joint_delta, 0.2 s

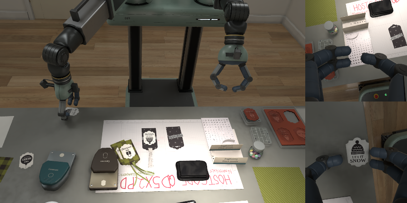R joints 26 79 141 0 -79 163, 541 -414 9, -1 0 -100, -99 16 1, 44, tips 0 -31 130, 12 30 131, -12 30 131. L joints -4 90 3 0 -55 79, 611 129 162, 57 -4 -82, -23 -97 -11, 15, tips 0 17 130, 12 -16 131, -12 -16 131. Torso joints 590. Camera 1225 -173 703, -72 6 -69, 5 100 4

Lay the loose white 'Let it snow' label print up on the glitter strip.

R499493501500507501499t500500500i500500500m500500500 L500500500500500500499t500500500i500500500m500500500
